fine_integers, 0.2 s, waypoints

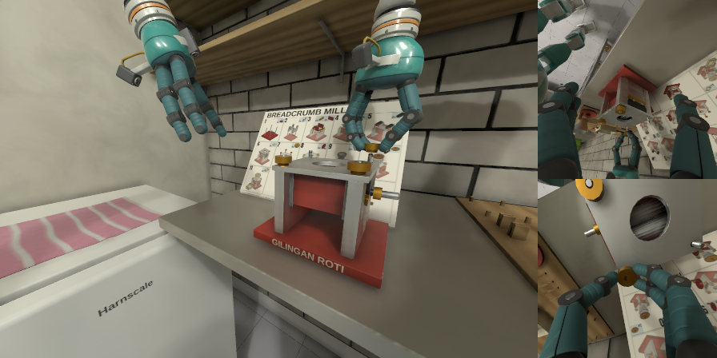R 432 -310 173, 4 2 -100, 96 29 5, 18, tips 0 -20 145, 12 15 146, -12 15 146. L 515 -44 197, -14 -40 -91, 94 -34 0, 126, tips 0 75 146, 12 -74 146, -12 -74 147. Base. Head -20 14. Camera 196 -32 187, 91 -33 -24, -34 -94 0
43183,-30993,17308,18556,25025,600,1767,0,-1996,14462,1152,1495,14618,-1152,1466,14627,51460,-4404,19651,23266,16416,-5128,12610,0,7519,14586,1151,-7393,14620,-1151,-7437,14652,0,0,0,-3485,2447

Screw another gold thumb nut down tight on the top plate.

43276,-31027,17008,18558,25031,597,299,0,-1024,14131,1151,711,14332,-1152,718,14380,51527,-4361,19635,23265,16420,-5132,12610,0,7523,14566,1152,-7402,14613,-1152,-7446,14611,4,2,-1,-3485,2442
